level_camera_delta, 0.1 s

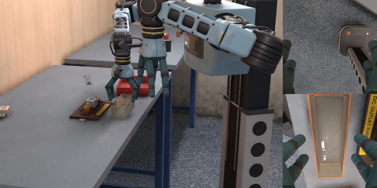R -69 554 1729, 0 100 0, -97 0 23, 72, tips 18 -44 131, 19 44 131, -19 44 131, -19 -44 131. L 31 360 1230, 0 100 0, -24 0 97, 112, tips 19 66 131, 19 -66 131, -19 -66 131, -19 66 131. Base. Camera 1466, 0 30 95, 100 0 0

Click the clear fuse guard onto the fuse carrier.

R500524501500500500499t500500500i500500500m500501500r500500500 L500500500 B500500500
